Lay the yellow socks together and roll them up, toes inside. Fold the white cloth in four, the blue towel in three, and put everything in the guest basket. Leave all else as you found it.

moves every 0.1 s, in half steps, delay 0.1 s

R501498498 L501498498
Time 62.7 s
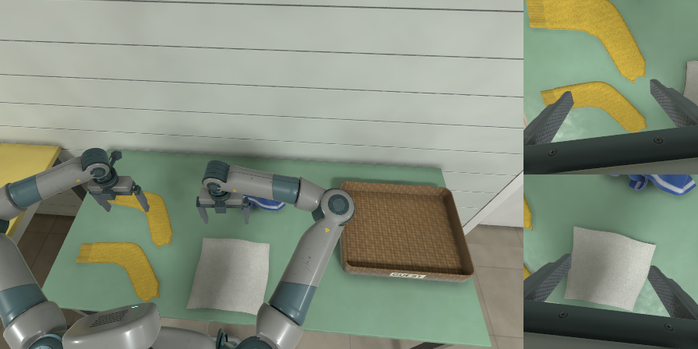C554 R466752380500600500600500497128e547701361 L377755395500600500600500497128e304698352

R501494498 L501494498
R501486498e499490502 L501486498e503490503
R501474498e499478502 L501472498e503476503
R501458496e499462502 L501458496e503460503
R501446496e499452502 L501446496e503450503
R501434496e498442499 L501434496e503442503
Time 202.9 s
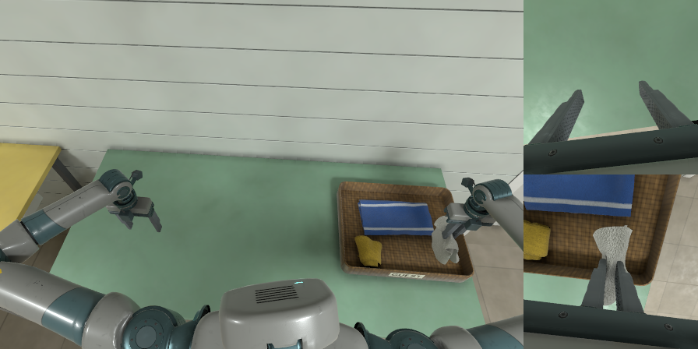C554 R657762368499600500599501489014e670684284 L395757377500600500599500488093e344674310

R529594495499500496500
R494594500500500487500e491526525
R466590501498500480500
R444578503499500474500
R430572505497500471500
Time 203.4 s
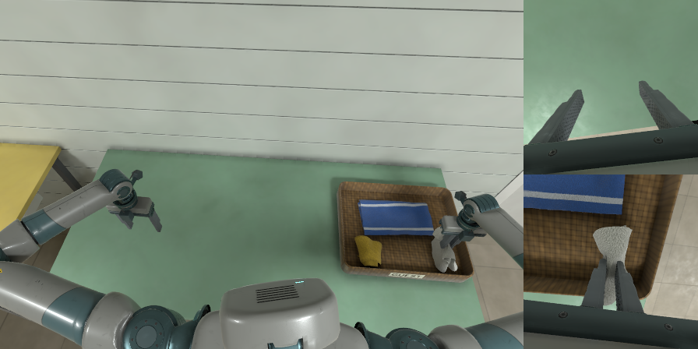C554 R660781367507600499599493489014e669689286 L395757377500600500599500488093e344674310

R428566506498500470500
R430562505498500470500
R439554506497500471500
R447544505498500476500
R461534503498500480500
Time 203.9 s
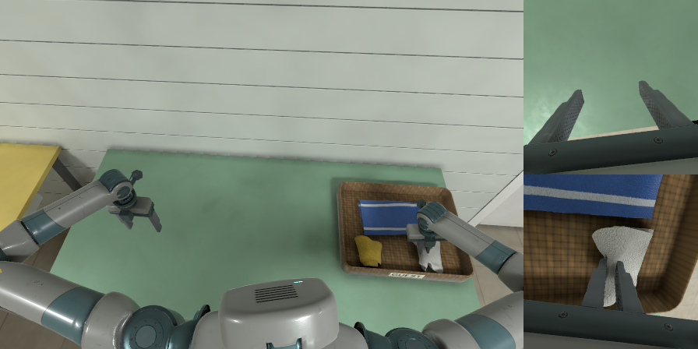C554 R646795369527596497596473489014e663698298 L395757377500600500599500488093e344674310

R472524501498500487500
hold
R492504497
R499500497501500498500
hold
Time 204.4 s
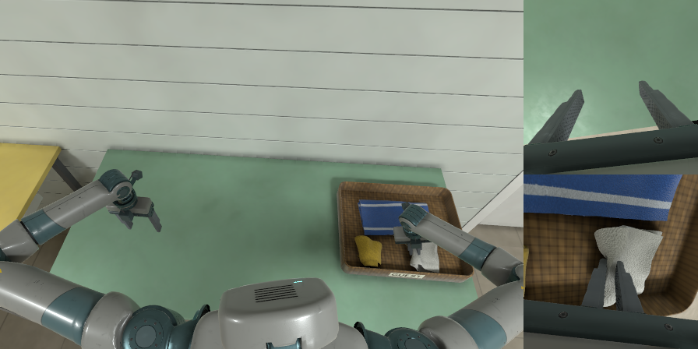C554 R641799369534594496594466490014e659703304 L395757377500600500599500488093e344674310

hold
hold
R501498498500500500540
R501498498500500500540
R501498498500500500538
hold
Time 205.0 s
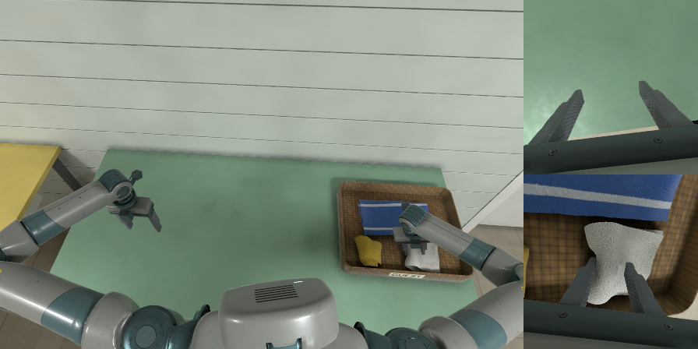C554 R641799369534594496594466490054e660703304 L395757377500600500599500488093e344674310

hold
hold
R498494499
R496486499501500503500
R489468500501500509500
R484448498501500515500
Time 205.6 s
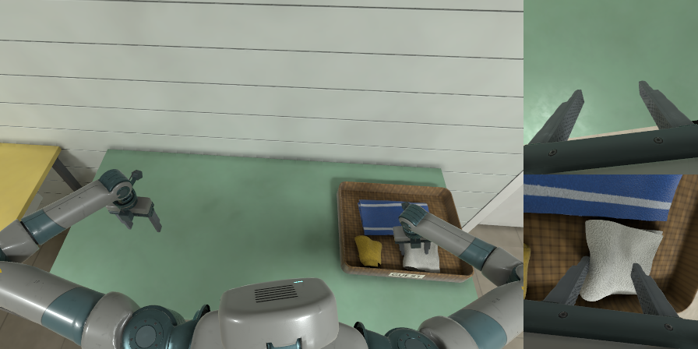C554 R641798370533594496594467490070e660703304 L395757377500600500599500488093e344674310

R481422500501500522500e520458479
R481396500504500525500e525444471
R482376504503500527500
R482362509503500527500
R483358519501500526500
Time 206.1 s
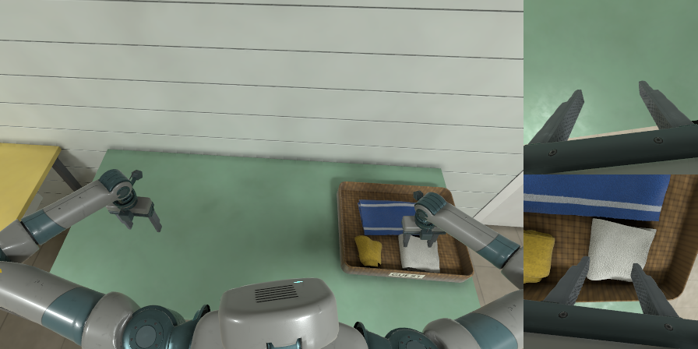C554 R637779370518598499598482489070e664694299 L395757377500600500599500488093e344674310

R481358529500500523500
R478362537500500519500
R477370541501500515500
R480388538502500511500
R486414529501500509500
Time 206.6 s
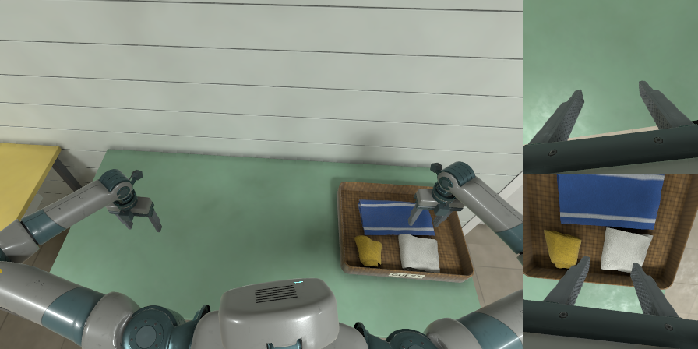C554 R633750377503600500599497489070e665685299 L395757377500600500599500488093e344674310

R490444518
R495472507
hold
hold
hold
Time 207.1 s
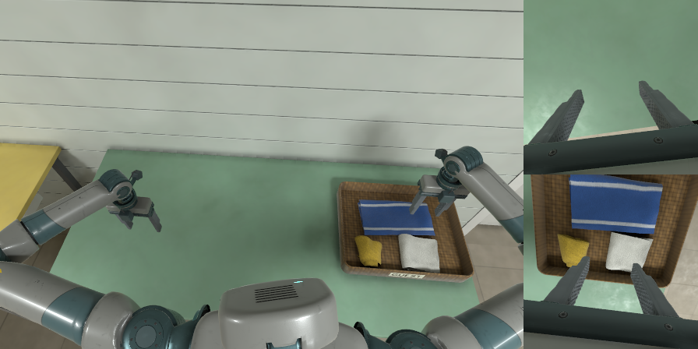C554 R631741381500600500599500489070e664682302 L395757377500600500599500488093e344674310

hold
hold
hold
hold
hold
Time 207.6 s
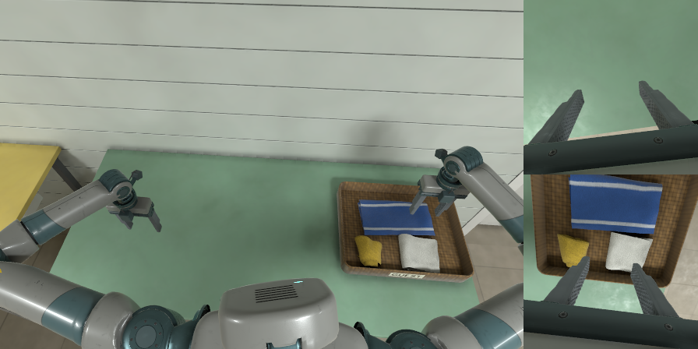C554 R631741381500600500599500489070e664682302 L395757377500600500599500488093e344674310

hold
hold
hold
hold
hold
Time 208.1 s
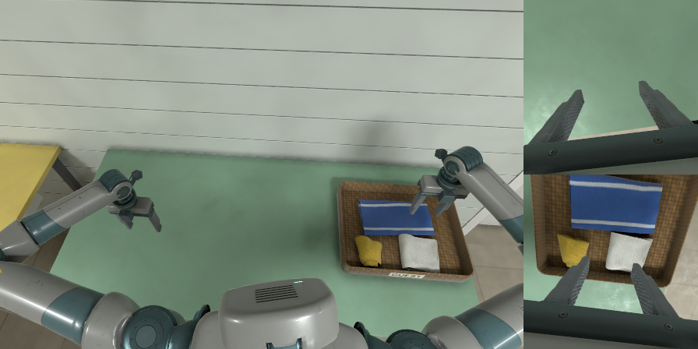C554 R631741381500600500599500489070e664682302 L395757377500600500599500488093e344674310

done
